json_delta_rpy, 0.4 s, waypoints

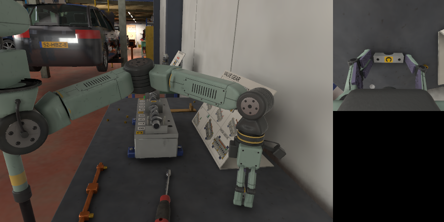R 796 -40 22, 0 0 -100, 34 94 0, 85. Base. Camera 544 -521 418, 8 94 -33, 100 -8 2

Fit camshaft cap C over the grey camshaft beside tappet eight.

{"arm": {"position": {"x": 0.2, "y": 0.1, "z": 0.1}, "grip": 0.53}}
